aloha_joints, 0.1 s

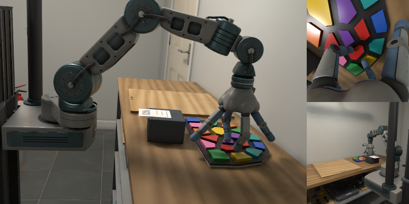R joints 67 -52 34 76 0 70 73, 566 -273 43, 0 0 -100, 2 -100 0, 41, tips 0 -30 158, 119 0 142, 0 30 159, -117 0 144. Torso joints 519. Base. Camera 187 -1038 359, 17 95 -26, 98 -15 9
[1.171, -0.905, 0.587, 1.334, 0.002, 1.218, 1.279, 0.25, 0.000, -0.030, 0.158, 0.119, 0.000, 0.142, 0.000, 0.030, 0.159, -0.117, 0.000, 0.144, 0.519, 0.000, 0.000, 0.000]

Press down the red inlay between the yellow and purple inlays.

[1.163, -0.898, 0.570, 1.326, -0.002, 1.243, 1.285, 0.23, 0.000, -0.028, 0.158, 0.122, 0.000, 0.139, 0.000, 0.028, 0.158, -0.121, 0.000, 0.140, 0.519, 0.000, 0.000, 0.000]
